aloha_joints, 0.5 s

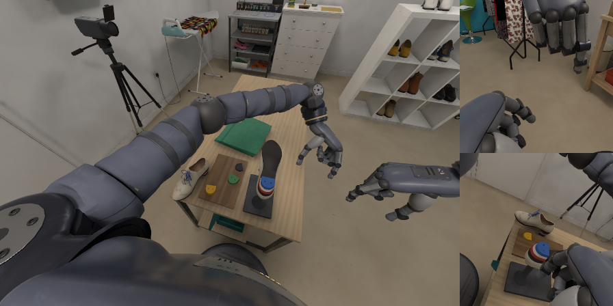R joints 112 84 -104 128 126 -70 -36, 331 -240 381, -17 4 -98, 20 98 1, 44, tips 15 7 125, 15 87 126, 6 44 74, -10 40 66, -22 39 60. L joints 82 -5 -84 51 130 -85 -36, 441 -143 327, -58 11 -81, 20 98 -1, 53, tips 15 -1 124, 15 -94 125, 6 -44 74, -10 -40 66, -22 -39 59. Torso joints 725. Camera 121 24 728, 57 20 -79, 32 -95 0
[1.428, -0.083, -1.473, 0.889, 2.264, -1.490, -0.637, 0.55, 0.015, -0.001, 0.124, 0.015, -0.094, 0.125, 0.006, -0.044, 0.074, -0.010, -0.040, 0.066, -0.022, -0.039, 0.059, 1.958, 1.471, -1.817, 2.227, 2.208, -1.218, -0.627, 0.46, 0.015, 0.007, 0.125, 0.015, 0.087, 0.126, 0.006, 0.044, 0.074, -0.010, 0.040, 0.066, -0.022, 0.039, 0.060, 0.725]

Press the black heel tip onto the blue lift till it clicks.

[1.428, -0.083, -1.473, 0.889, 2.264, -1.490, -0.637, 0.73, 0.015, 0.012, 0.123, 0.015, -0.105, 0.124, 0.006, -0.044, 0.074, -0.010, -0.040, 0.066, -0.021, -0.039, 0.060, 1.958, 1.472, -1.817, 2.227, 2.208, -1.218, -0.628, 0.45, 0.015, 0.006, 0.125, 0.015, 0.087, 0.126, 0.006, 0.044, 0.074, -0.010, 0.040, 0.066, -0.021, 0.039, 0.060, 0.725]
